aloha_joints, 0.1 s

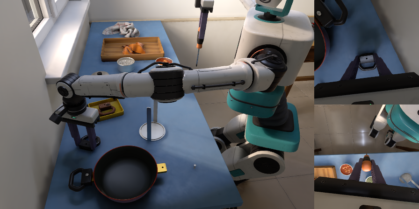R joints 120 40 -84 117 -57 101 -118, 324 -138 265, 0 0 -100, -34 94 0, 28. L joints 98 44 -122 47 -67 75 96, 574 475 26, 0 0 -100, 99 14 0, 51. Torso joints 264. Base. Camera 131 889 660, 29 -72 -63, -92 -38 2
[1.717, 0.775, -2.133, 0.820, -1.172, 1.315, 1.670, 0.40, 2.087, 0.699, -1.458, 2.044, -1.002, 1.766, -2.065, 0.22, 0.264, 0.000, 0.000, 0.000]

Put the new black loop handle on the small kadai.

[1.720, 0.774, -2.133, 0.819, -1.171, 1.319, 1.670, 0.32, 2.088, 0.698, -1.458, 2.043, -1.002, 1.766, -2.066, 0.14, 0.264, 0.000, 0.000, 0.000]
